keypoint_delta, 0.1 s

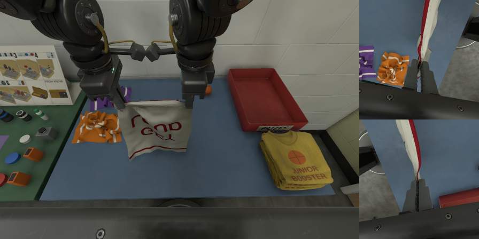R 26 295 274, -2 100 7, -3 -7 100, 3. L -160 296 270, 3 100 7, 3 7 -100, 8. Base. Head 0 54. Camera 1429, 0 81 58, 100 0 0

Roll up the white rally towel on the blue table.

R500519518500500506500497515 L499518519500501504500499513 E500500
